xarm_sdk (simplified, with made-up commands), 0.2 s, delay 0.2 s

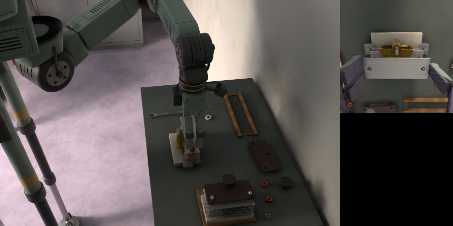R 539 -226 863, 0 0 -100, 25 97 0, 103. Base. Camera 260 -808 1528, 26 68 -69, 93 -36 -1
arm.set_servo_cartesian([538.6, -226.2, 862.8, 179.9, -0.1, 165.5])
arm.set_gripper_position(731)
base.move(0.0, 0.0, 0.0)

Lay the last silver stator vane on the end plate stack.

arm.set_servo_cartesian([538.8, -226.1, 852.1, 180.0, 0.0, 165.5])
arm.set_gripper_position(704)
base.move(-0.2, 0.0, 0.0)
